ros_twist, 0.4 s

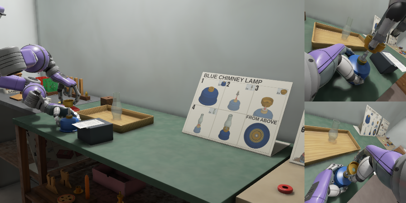R 549 -104 138, 1 2 -100, 92 -40 0, 44, tips 16 15 125, 24 74 125, 7 75 125, -11 43 56. L 543 -97 32, 28 -79 -54, -94 -33 0, 79, tips 15 -1 125, 24 -95 126, 6 -96 125, -10 -40 59. Base. Camera 484 -1656 482, 28 93 -22, 96 -29 0

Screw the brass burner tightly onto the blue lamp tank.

right_twist: {linear: {x: 0.001, y: 0.003, z: -0.030}, angular: {x: -0.02, y: 0.01, z: 0.02}}
right_gripper: {position: 0.030}
right_thumb: {thumb_x: 0.000, thumb_y: 0.000, thumb_z: 0.000}
right_index: {index_x: 0.000, index_y: 0.000, index_z: 0.000}
right_middle: {middle_x: 0.000, middle_y: 0.000, middle_z: 0.000}
right_ring: {ring_x: 0.000, ring_y: 0.000, ring_z: 0.000}
left_twist: {linear: {x: 0.000, y: 0.000, z: 0.000}, angular: {x: 0.00, y: 0.00, z: 0.00}}
left_gripper: {position: 0.065}
left_thumb: {thumb_x: 0.000, thumb_y: 0.000, thumb_z: 0.000}
left_index: {index_x: 0.000, index_y: 0.000, index_z: 0.000}
left_middle: {middle_x: 0.000, middle_y: 0.000, middle_z: 0.000}
left_ring: {ring_x: 0.000, ring_y: -0.002, ring_z: -0.004}
cmd_vel: {linear: {x: 0.000, y: 0.000}, angular: {z: 0.000}}
